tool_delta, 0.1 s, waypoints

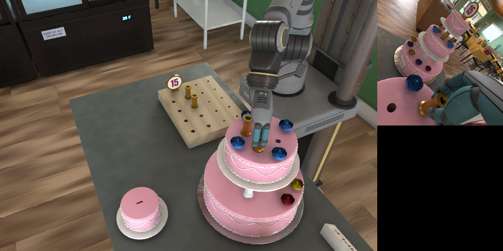R 147 527 487, 0 100 -1, -22 -1 -98, 9, tips 13 28 104, 19 51 105, 5 48 105. Base. Camera 1571, -1 70 71, 100 2 0

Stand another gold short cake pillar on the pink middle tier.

R499500500502499500491t501517494i498490496m500493497 B500499500
